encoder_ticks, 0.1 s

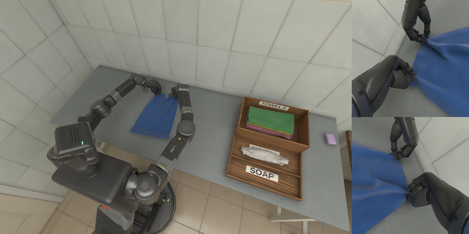R joints 87 14 -83 39 95 -52 -25, 704 -85 29, 2 0 -100, 71 70 1, 3, tips 17 40 123, 21 58 125, 4 57 125, -13 52 122, -28 55 109. L joints 81 9 -63 37 77 -59 -26, 704 69 29, 1 0 -100, -70 71 -1, 0, tips 13 -45 122, 22 -56 126, 4 -52 124, -12 -49 122, -28 -51 109. Torso joints 254. Base. Camera -16 -426 1010, 48 24 -84, 34 -94 -7
3032,2203,1107,2494,3130,1457,1767,3,17,40,123,21,58,125,4,57,125,-13,52,122,-28,55,109,2968,2155,1330,2469,2928,1380,1755,0,13,-45,122,22,-56,126,4,-52,124,-12,-49,122,-28,-51,109,254,0,0,2048

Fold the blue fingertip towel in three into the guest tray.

3022,2202,1113,2488,3133,1463,1757,0,17,53,118,21,49,122,4,53,123,-13,52,122,-28,54,109,2962,2154,1331,2465,2927,1386,1750,0,16,-55,118,21,-45,122,4,-51,123,-12,-50,122,-28,-51,109,254,0,0,2048
